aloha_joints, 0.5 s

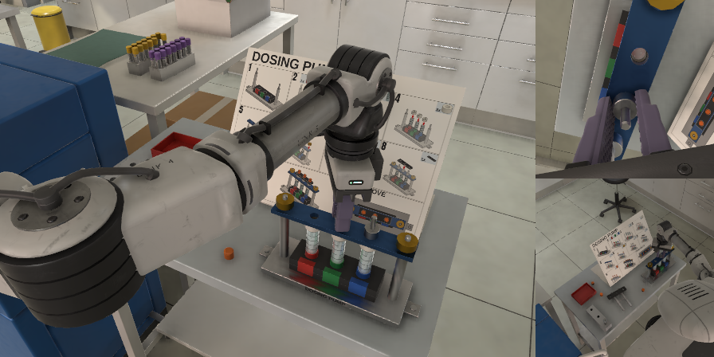R joints 88 94 -88 80 93 -94 50, 631 -449 142, -2 -1 -100, 85 52 -2, 21. Torso joints 688. Base. Camera 167 -597 579, 68 41 -61, 50 -86 -1
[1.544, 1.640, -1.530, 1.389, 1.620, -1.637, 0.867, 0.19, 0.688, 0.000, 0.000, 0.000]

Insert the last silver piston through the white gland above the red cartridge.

[1.544, 1.635, -1.533, 1.388, 1.617, -1.635, 0.866, 0.33, 0.688, 0.000, 0.000, 0.000]
